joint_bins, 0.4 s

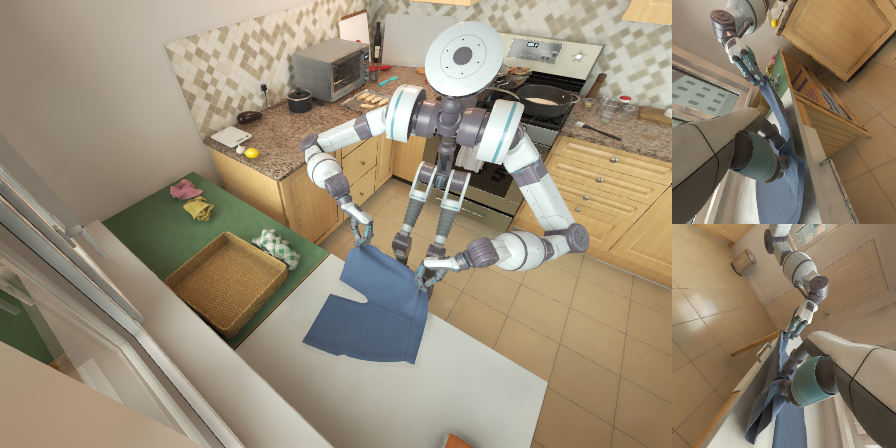R joints 40 61 -25 133 76 -53 -51, 550 -175 915, 46 11 -88, 0 99 12, 0, tips 23 65 149, 29 83 154, 6 53 150. L joints 41 48 -27 125 66 -57 -55, 590 129 852, 47 -11 -88, 0 99 -12, 0, tips 24 -65 149, 30 -85 154, 7 -54 151. Torso joints 450. Base. Camera 1302 172 1859, -60 -36 -71, -48 88 -4

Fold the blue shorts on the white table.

165 113 118 106 155 90 135 0 128 128 128 128 128 128 128 128 128 149 123 123 113 152 102 136 0 128 128 128 128 128 128 128 128 128 128 128 128 128
